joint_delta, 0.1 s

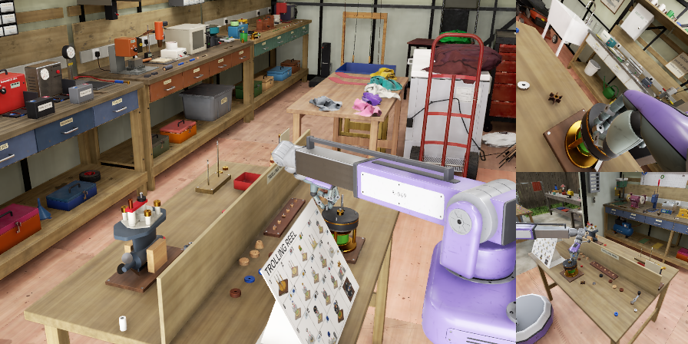R joints 35 84 238 -38 -110 120, 509 -466 144, -15 -3 -99, -93 -34 15, 8, tips 14 36 121, 24 59 122, 5 60 122, -8 29 64, -17 31 56. Torso joints 701. Base. Camera 124 1181 907, 33 -87 -36, -94 -35 0

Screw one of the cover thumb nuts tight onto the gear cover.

R497500490485528455499i501501500m500501500r500500500l501500501 B500500500
